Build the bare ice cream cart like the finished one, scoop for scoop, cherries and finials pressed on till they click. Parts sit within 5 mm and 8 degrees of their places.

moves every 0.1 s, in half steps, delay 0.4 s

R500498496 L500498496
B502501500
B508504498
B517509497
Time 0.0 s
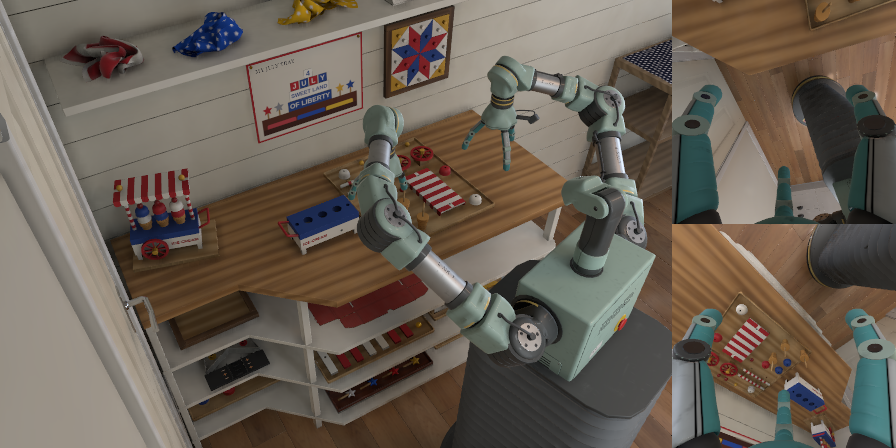C543 R596763598500600500427500432142t500418647i571541647m429541647e662728592 L514761544500600500573500568142t500582647i571459647m429459647e511719476

R494498499 B526514495
B534519494
B541522492
B546525491
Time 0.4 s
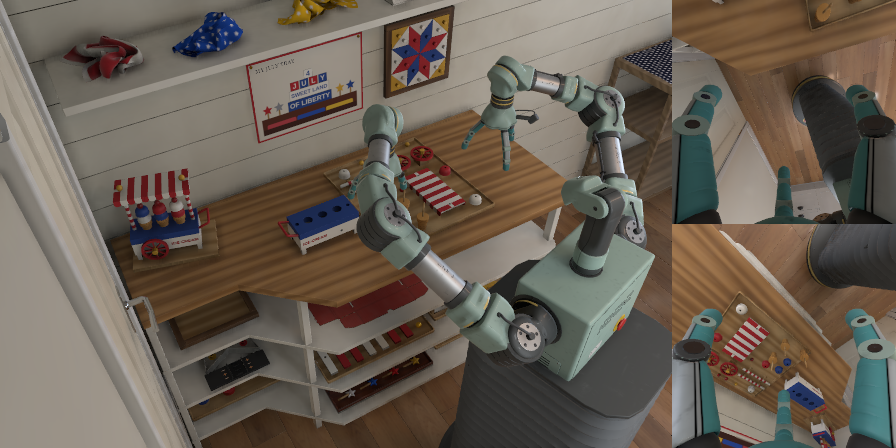C543 R595763598499600500427499432142t500418647i571541647m429541647e661729593 L513760545500600500574500568142t500582647i571459647m429459647e510719476

B550526490
B553528490
B554528490
B554528490
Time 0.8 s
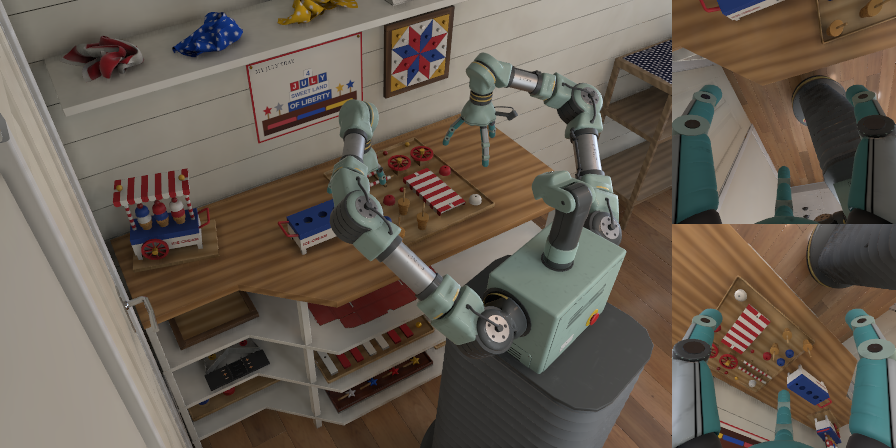C543 R580763604500600500425500433142t500418647i571541647m429541647e648728597 L497761553500600500575500566142t500582647i571459647m429459647e496720483

B552527490
B549526491
B544524492
B538521493
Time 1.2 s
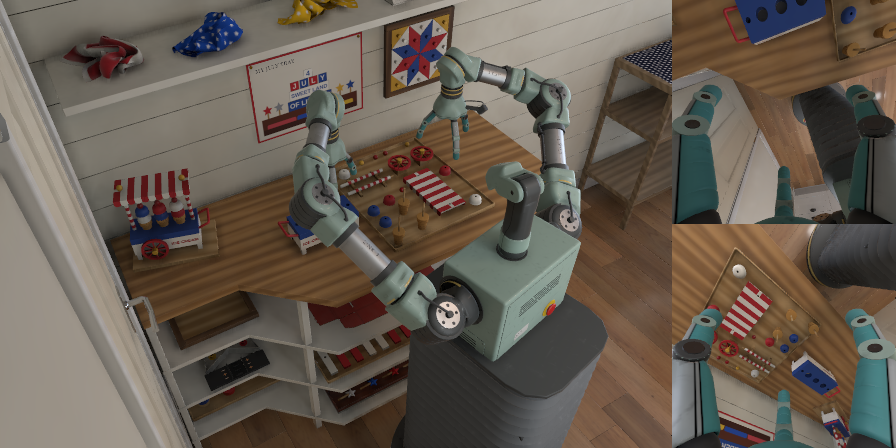C543 R562763614500600500423500436142t500418647i571541647m429541647e630728604 L477761565500600500577500564142t500582647i571459647m429459647e474719495

B531516494
B523512495
L508496497 B514507497
hold
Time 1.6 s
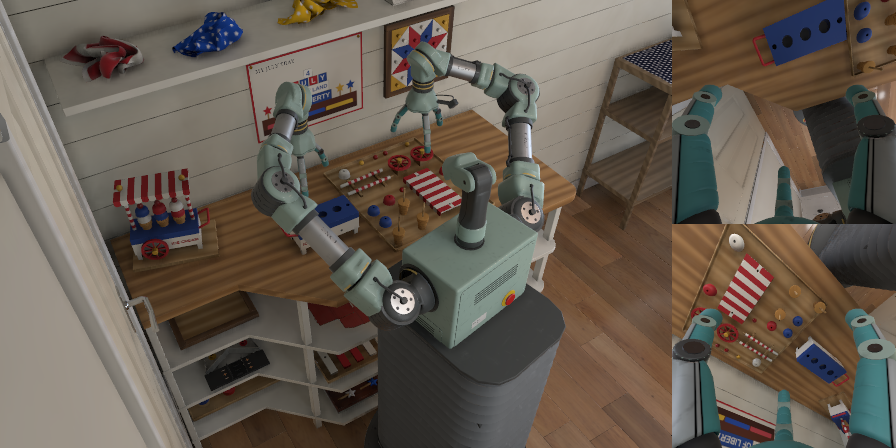C543 R544763623500600500422500438142t500418647i571541647m429541647e612728611 L458761576500600500578500562142t500582647i571459647m429459647e453719506

hold
hold
hold
hold
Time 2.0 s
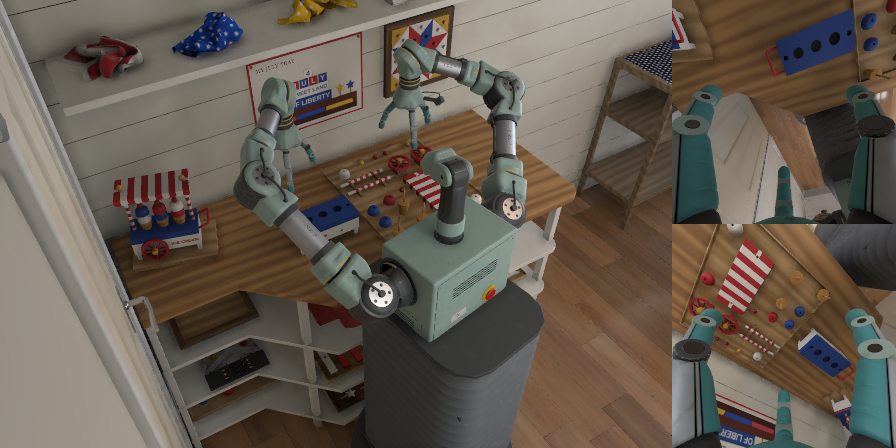C543 R537763627500600500421500439142t500418647i571541647m429541647e603728615 L450761581500600500579500561142t500582647i571459647m429459647e443719512

hold
hold
hold
hold
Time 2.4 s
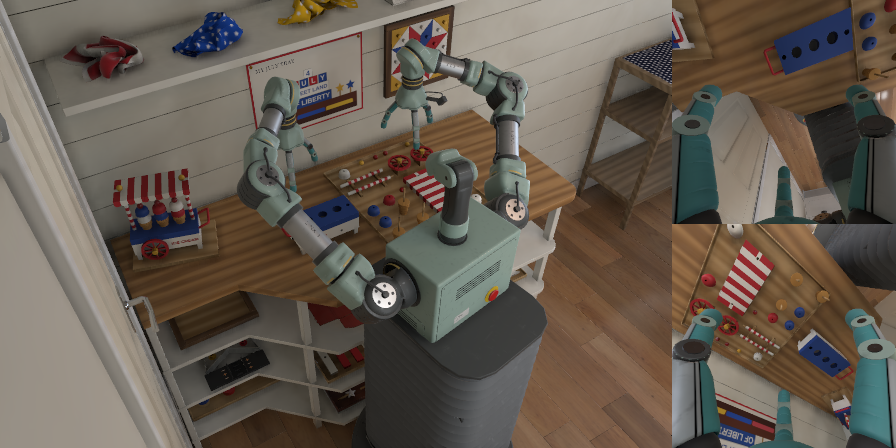C543 R538763626500600500421500438142t500418647i571541647m429541647e603728615 L452761580500600500579500561142t500582647i571459647m429459647e443719512

R504496491500498500500t500505500i496498500m504498500 L500492471500496500500t500495500i495503500m505503500
R508498488500496500500t500512500i490494500m510494500 L494490447500492500500t500488500i489506500m511506500
R510508483500494500500i490494500m510494500 L488494411500486500500t500488500i490506500m510506500
R514520475500492500500t500509499i491495499m509495499 L484502382500482500500t500490500i491505500m509505500
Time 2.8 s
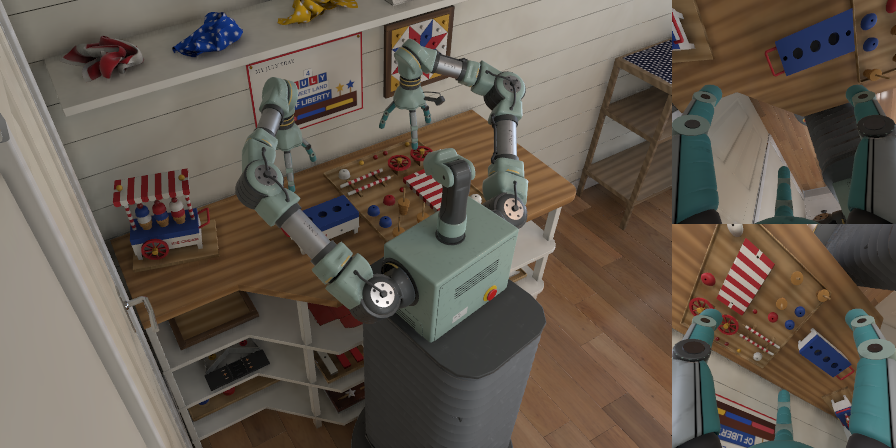C543 R537763627500600500421500438142t500418647i571541647m429541647e603728615 L451761581500600500579500561142t500582647i571459647m429459647e443719512

R518534471500488500500t500506500i491495500m509495500 L482512362500480500500t500494500i491506500m509505500
R521546470500486500500t500505500i490494500m510494500 L484518354500478500500t500495500i490506500m510506500
R522554471500484500500t500506500i490494500m510494500 L482524353500478500500t500495500i490505500m509506500
R522560471500484500500t500507500i490494500m510494500 L484528354500478500500t500494500i490505500m510506500
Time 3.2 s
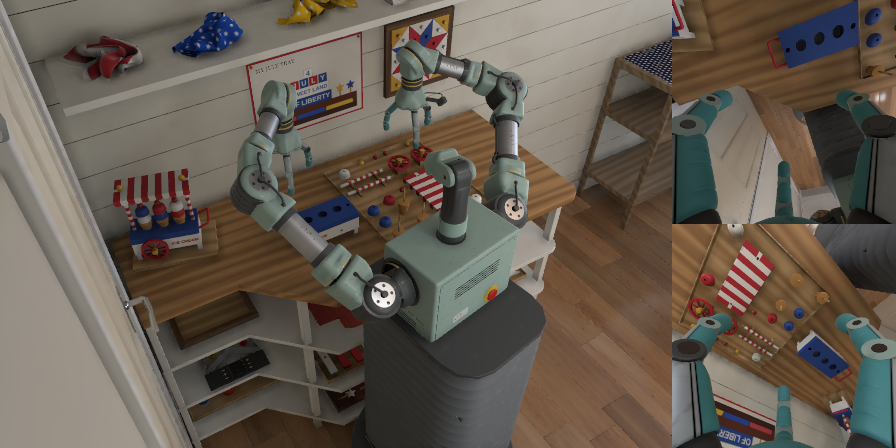C543 R539764626500600500422500437124t500430647i561535647m439535647e604729615 L450760573500600500576500565124t500570647i560465647m440465647e440719507

R522562471500484500500t500508500i490494500m510494500 L484532354500478500500t500493500i490506500m510506500
R522564472500484500500t500508500i490494500m510494500 L484534354500478500500t500492500i490506500m510505500
R520564472500484500500t500508500i490494500m510494500 L483536356498478499500t500491500i490506500m510506500
R519566473500484500500t500508500i490494500m510494500 L485538356498478499500t500491500i491505500m509505500
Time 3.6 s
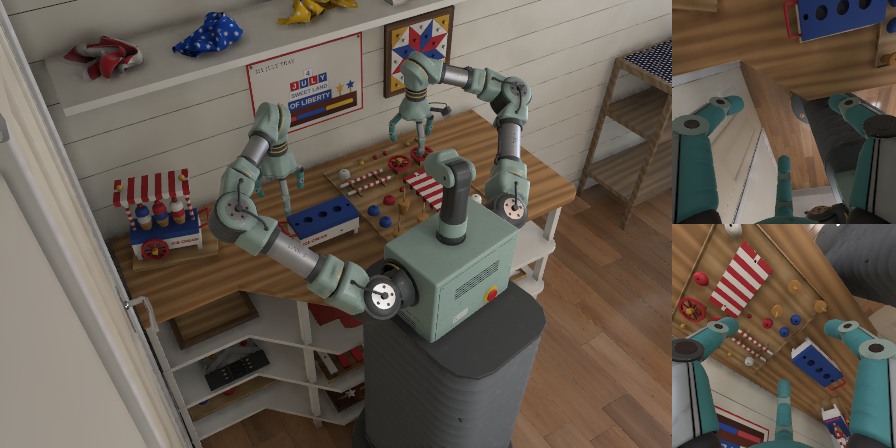C543 R542771621500600500427500431102t500437647i549528647m451528647e608733617 L447763552500600500568500573102t500563647i549471647m450472647e430721488

R518566475500484500500t500509500i495498500m505498500 L485542361498478499500t500491500i496503500m505503500
R517566477500482500500t500511500i495497500m505497500 L485546365500478500500t500490500i497502500m504502500
R519566478500482500500t500512500 L487546380500480500500t500496500
R516568479500482500500t500503500i494497499m506497499 L490544398500484500500t500491498i486508496m514508496
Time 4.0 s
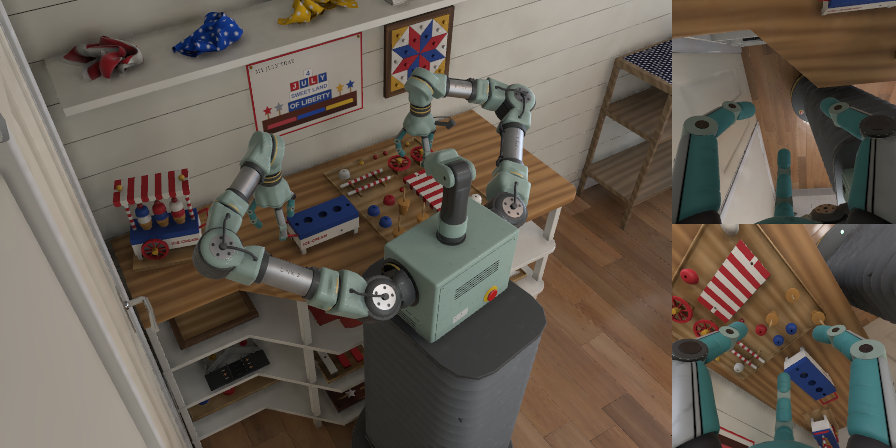C543 R545781617500600500433500426077t500447647i538522647m462522647e612740619 L444769530500600501560500580078t500553647i538478647m462478647e423728468

R516568481500482500500t500514497i480488493m520488493 L495538425498488499500t500496500i499501500m501500500
R515568483500484500500t500503499i497498499m503498499 L497532450498492499500t500490498i491505497m509505497
R513568486500484500500t500502500i505503501m495503501 L499522473t500499500i506497501m494497501
R512566488500484500500 Lm495497501
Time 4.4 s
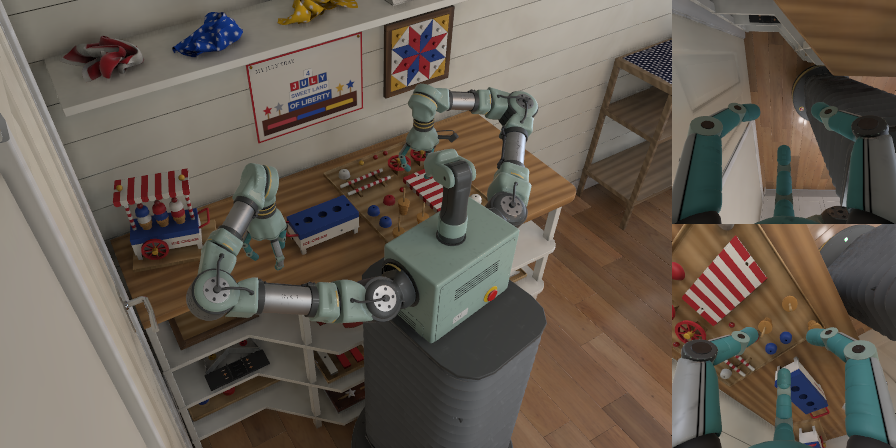C543 R547791614500600500440500420060t500460647i532518647m468518647e615747620 L442776510500600501550500587064t500543647i534481647m467481647e422737448

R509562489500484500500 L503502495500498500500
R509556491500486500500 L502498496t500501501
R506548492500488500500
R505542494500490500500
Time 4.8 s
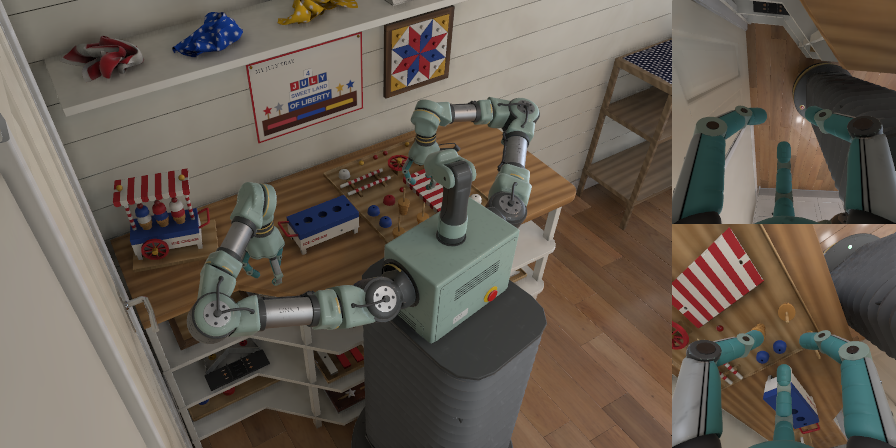C543 R549802612500600500448500415050t500465646i527516646m473516646e618753620 L441781502500600500546500589052t500536646i529484645m472484645e422744438

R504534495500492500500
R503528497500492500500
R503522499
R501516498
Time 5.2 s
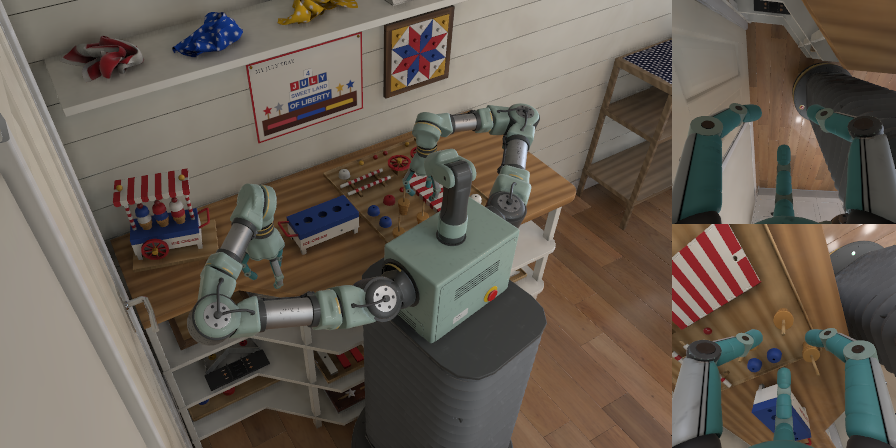C543 R550811610500600500454500411056t500464646i531518646m469518646e619758621 L441781502500600500546500589060t500538647i533482646m467481647e422745437

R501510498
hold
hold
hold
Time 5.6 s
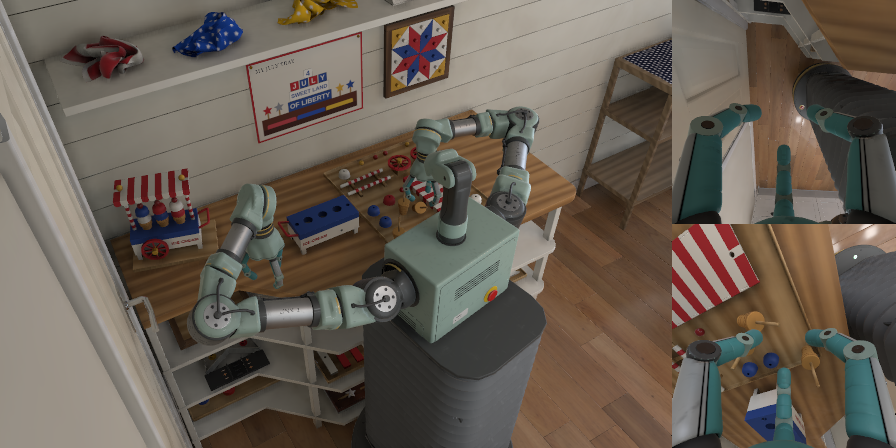C543 R550816610501600500458500409056t500464646i531518646m469518646e619760621 L441781502500600500546500589060t500538647i533482646m467481647e422745437

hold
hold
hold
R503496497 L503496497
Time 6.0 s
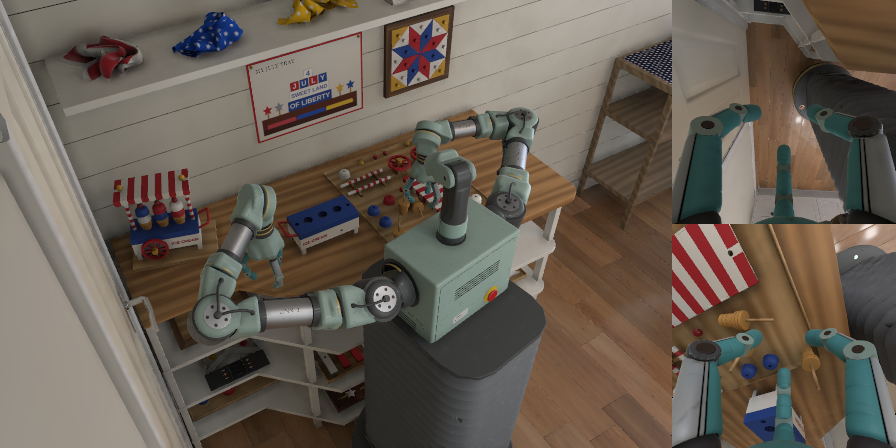C543 R550817610501600500458500409056t500464646i531518646m469518646e619761621 L441781502500600500546500589060t500538647i533482646m467481647e422745437

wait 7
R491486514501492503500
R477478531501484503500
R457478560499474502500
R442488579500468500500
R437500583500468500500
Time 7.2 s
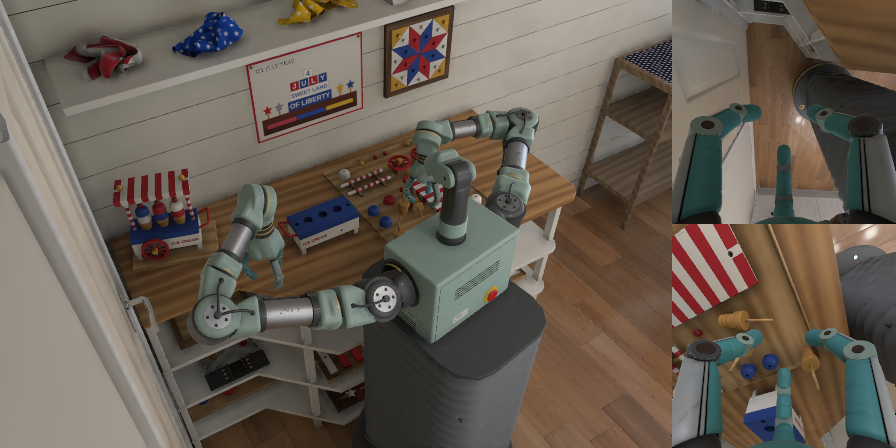C543 R550817610501600500458500409056t500464646i531518646m469518646e619761621 L441781501500600500546500589060t500538647i533482646m467481647e422745437

R442508579502470501500
R457514560502476501500
R473516540502482501500
R485512522
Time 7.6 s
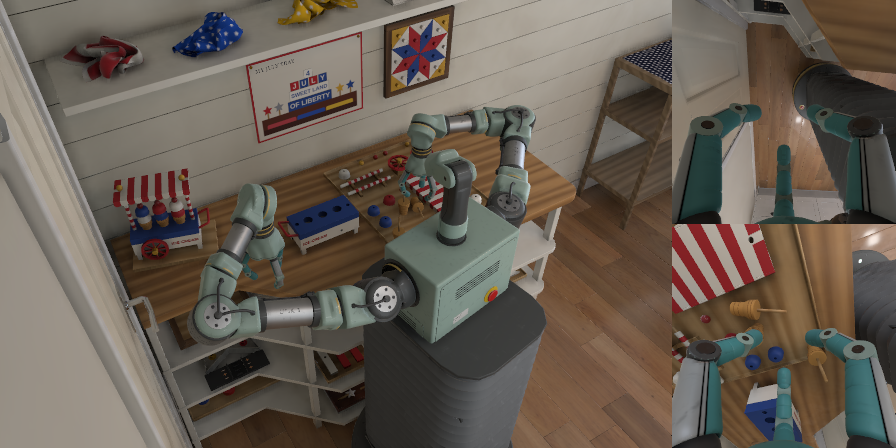C543 R545814617500600500468500405056t500464646i531518646m469518646e615759622 L441781501500600500546500589060t500538647i533482646m467481647e422745437

hold
hold
hold
hold
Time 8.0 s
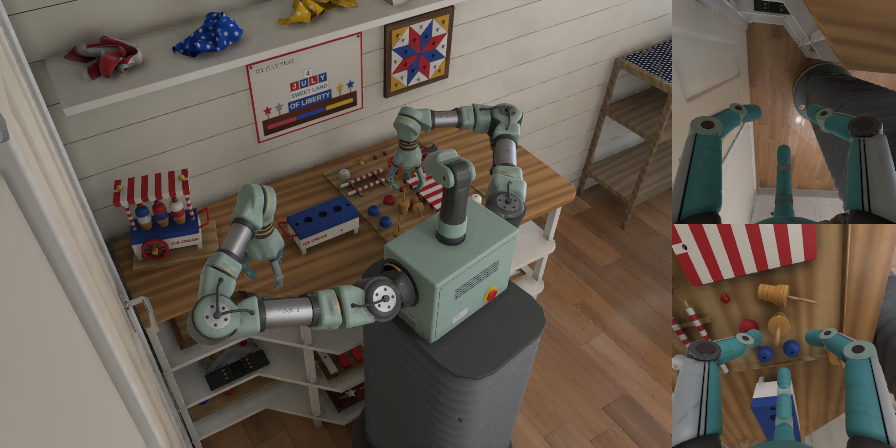C543 R537816628500600500481500402056t500464646i531518646m469518646e608759624 L441781501500600500546500589060t500538647i533482646m467481647e422745437

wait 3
R503518499
R504542500
R504568500e497528503
R503582499e494538504
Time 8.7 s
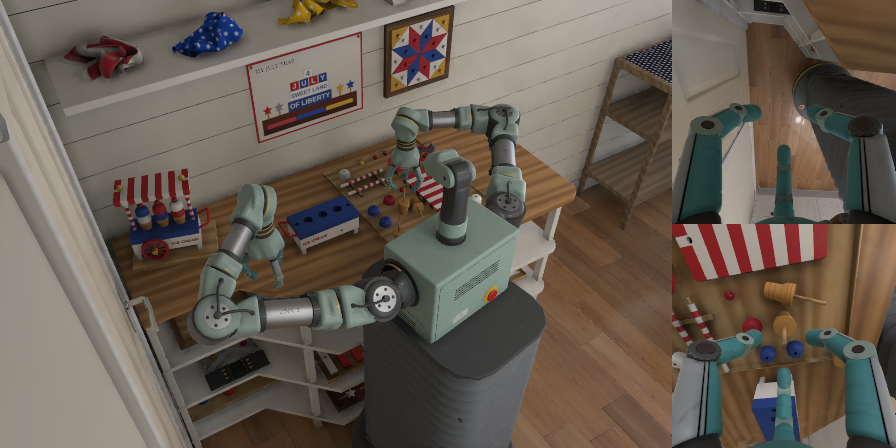C543 R536817629500600500484500401056t500464646i531518646m469518646e607759624 L441781501500600500546500589060t500538647i533482646m467481647e422745437

R503582499
R502574496
R503556497500500500500
R503538497
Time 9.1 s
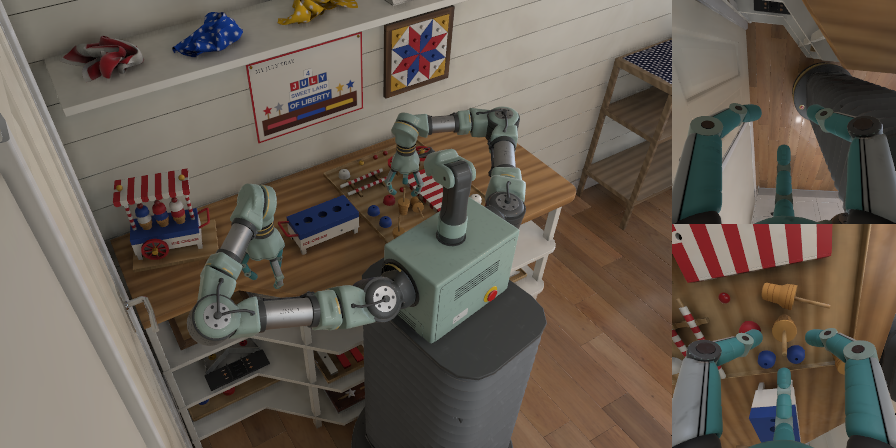C543 R537824629500600500483500401056t500464646i531518646m469518646e607762624 L441781501500600500546500589060t500538647i533482646m467481647e422745437

R501522498
hold
hold
Rt500503500i497498500m503498500
